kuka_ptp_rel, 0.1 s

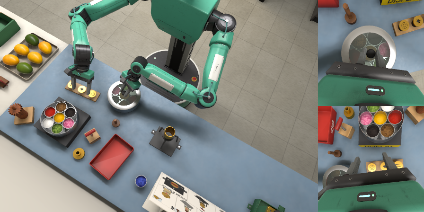R joints 70 38 -55 94 -124 88 35, 731 -217 152, 50 10 -86, 18 -98 -1, 70. L joints 73 17 -76 105 -131 88 62, 603 -49 81, 48 -18 -86, -34 -94 0, 27. Torso joints 555. Base. Camera 1011 307 1194, -37 -12 -92, -50 86 9

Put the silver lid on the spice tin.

R: PTP_REL {A1 0.00, A2 -0.02, A3 -0.01, A4 -0.05, A5 0.00, A6 -0.02, A7 -0.03}
L: PTP_REL {A1 -0.16, A2 0.00, A3 -0.13, A4 -0.13, A5 -0.17, A6 -0.20, A7 -0.04}
L: GRIP(0.3)
